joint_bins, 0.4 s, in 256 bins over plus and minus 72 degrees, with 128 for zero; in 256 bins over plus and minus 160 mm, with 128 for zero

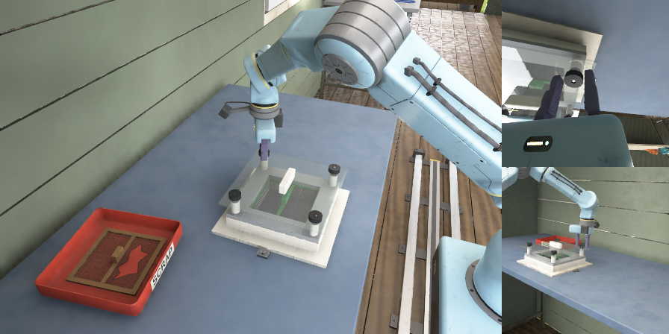R joints -10 51 -48 89 23 70 87, 604 -174 98, 0 1 -100, 41 -91 -1, 35. Torso joints 488. Base. Camera 337 546 585, 31 -75 -58, -92 -38 0

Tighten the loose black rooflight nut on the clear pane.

140 120 154 126 109 117 60 123 128 128 128 128
